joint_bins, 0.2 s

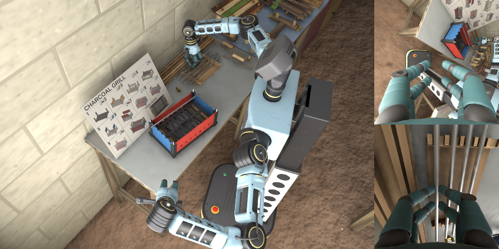R joints 83 63 -99 71 -81 84 28, 470 -439 828, -19 9 -98, -91 35 21, 2, tips 19 -9 130, 19 9 130, -19 9 131, -19 -9 130. L joints 124 109 -92 102 -51 112 -67, 302 432 1100, 12 -63 -77, 14 -75 64, 20, tips 19 18 131, 19 -18 131, -19 -18 131, -19 18 131. Torso joints 661. Base. Camera 142 840 2157, 15 -54 -83, -95 -31 3

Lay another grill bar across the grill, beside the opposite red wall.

137 132 132 137 127 140 134 0 128 128 128 128 128 128 128 128 128 128 128 128 128 128 128 128 128 128 128 46 128 128 128 128 128 128 128 128 128 128 128 128 128 128 128 128
